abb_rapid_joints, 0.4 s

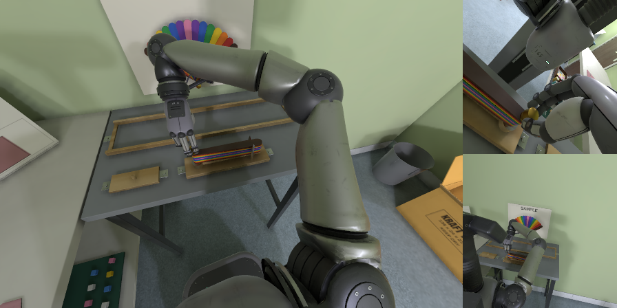R joints 120 22 73 77 -24 -112 -110, 398 -26 81, -8 -2 -100, -98 17 8, 12, tips 13 26 104, 20 51 105, 6 51 105, -8 36 47. Torso joints 523. Base. Camera 122 -26 389, 58 -21 -79, -34 -94 0
MoveAbsJ [120.3,22.0,73.0,76.9,-24.1,-111.6,-110.0], vmax, fine, tool0;
g_MoveTo 11.7;
Set_thumb [13.0,26.4,104.0];
Set_index [20.2,51.0,105.3];
Set_middle [5.6,50.6,105.2];
Set_ring [-8.2,35.7,46.6];
Set_torso [523.2];
Set_base [0.0,0.0,0.0];

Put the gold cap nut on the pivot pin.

MoveAbsJ [132.5,37.8,62.3,95.4,-20.6,-78.2,-70.8], vmax, fine, tool0;
g_MoveTo 0.0;
Set_thumb [13.7,33.8,102.1];
Set_index [19.6,47.4,104.1];
Set_middle [5.4,47.7,103.9];
Set_ring [-8.2,35.8,46.5];
